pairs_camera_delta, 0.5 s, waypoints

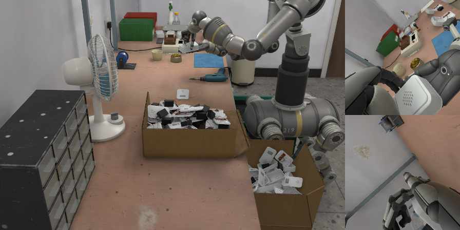R 96 -413 1923, -52 -60 -61, -79 60 9, 26, tips 47 87 62, 22 121 80, 4 131 80, -15 125 77, -33 107 67. L 87 -369 1923, -12 84 53, 36 53 -77, 49, tips 13 -6 104, 20 -68 105, 5 -68 105, -8 -36 47, -19 -35 43. Camera 1533, -1 -88 -48

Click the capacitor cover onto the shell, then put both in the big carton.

R: position x=-1 y=-9 z=-7 rotation rx=-1.2 ry=-0.6 rz=+0.7 grip=-2 thumb thumb_x=+0 thumb_y=+1 thumb_z=+0 index index_x=+0 index_y=-1 index_z=+2 middle middle_x=-1 middle_y=-4 middle_z=+6 ring ring_x=+0 ring_y=-9 ring_z=+10 little little_x=-1 little_y=-7 little_z=+8 | L: position x=+3 y=+22 z=+11 rotation rx=+1.1 ry=+0.3 rz=+0.0 grip=-15 thumb thumb_x=+3 thumb_y=-44 thumb_z=-13 index index_x=-1 index_y=+20 index_z=-4 middle middle_x=-1 middle_y=+20 middle_z=-6 ring ring_x=+0 ring_y=+1 ring_z=+1 little little_x=+0 little_y=+0 little_z=+0
